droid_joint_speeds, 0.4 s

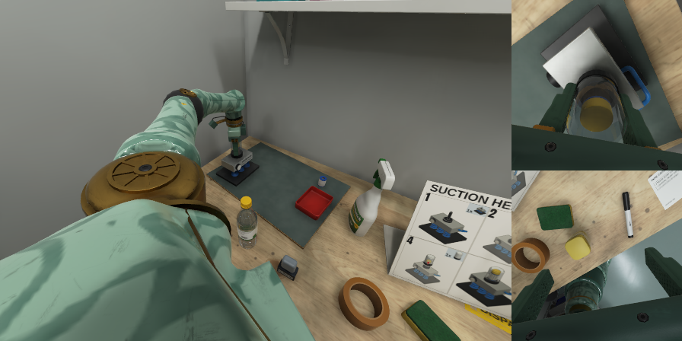R joints 109 33 -103 97 135 -102 88, 465 -147 297, 0 0 -100, 9 -100 0, 110. L joints 85 79 -108 43 133 -85 141, 320 737 140, 0 0 -100, 42 91 0, 49. Torso joints 471. Base. Head 62 41. Camera 69 77 617, 36 67 -65, 88 -47 0

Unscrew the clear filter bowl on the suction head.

[0.00, 0.00, 0.00, 0.00, 0.00, 0.00, 0.00, 0.00, -0.01, 0.01, 0.00, 0.01, -0.02, 0.03, 0.04, 0.42, 0.000, 0.000, 0.000, 0.000, 0.00, 0.00]
